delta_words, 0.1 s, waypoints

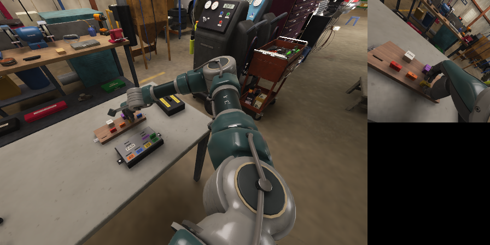R -281 504 509, -7 100 7, -70 -10 71, 15, tips 15 32 124, 24 62 125, 7 62 126, -10 41 65, -22 39 59. Base. Camera 549, 0 72 69, 100 0 0

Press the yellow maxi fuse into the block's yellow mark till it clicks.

R down 2 near 1 tipaway 0 open 1t500500500i500500500m500500500r500500498l501500499 B500500500
